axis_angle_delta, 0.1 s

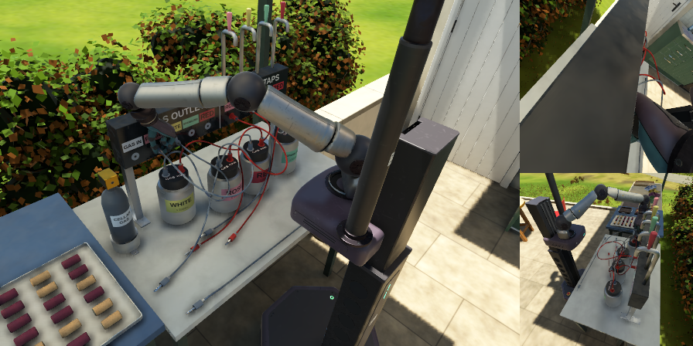R 617 298 305, 9 21 -97, -12 -97 -22, 10, tips 14 34 124, 24 60 126, 5 58 125, -10 43 56, -22 41 51. Base. Camera -288 766 993, 53 -57 -62, -70 -71 5

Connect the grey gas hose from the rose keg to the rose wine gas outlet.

position: -0.1 0.0 0.0; rotation: -0.33 0.87 -0.38 0.2; gripper: 0.0; thumb: 0.4 2.4 -1.0; index: -0.3 -1.3 -0.5; middle: 0.0 -1.2 -0.6; ring: 0.0 0.0 0.1; little: 0.0 0.0 0.0
base: 0.0 0.0 0.0
